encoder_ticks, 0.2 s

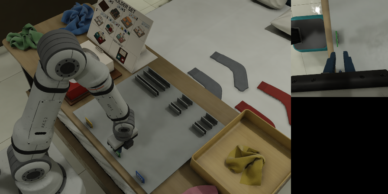R joints 15 21 143 24 20 -129, 369 -52 101, 0 14 -99, 100 2 0, 19. Torso joints 537. Camera 32 -579 1145, 43 49 -76, 76 -66 0
2220,2289,3669,2320,2275,581,19,537

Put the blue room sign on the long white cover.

2330,2312,3634,2290,2305,503,19,537
